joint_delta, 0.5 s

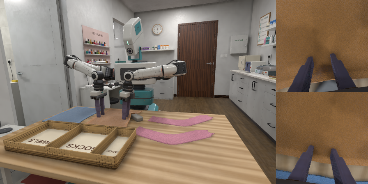R joints 120 43 -122 121 -76 71 -14, 379 -179 795, 0 0 -100, 99 -12 0, 40. L joints 100 19 -98 103 -81 76 -15, 401 1 796, -1 -12 -99, -99 12 -1, 40. Torso joints 213. Base. Camera 1335 280 1137, -96 -20 -19, -20 98 -3

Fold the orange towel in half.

R500485484496499481503481 L493494496492498496498481 T498 B500500500
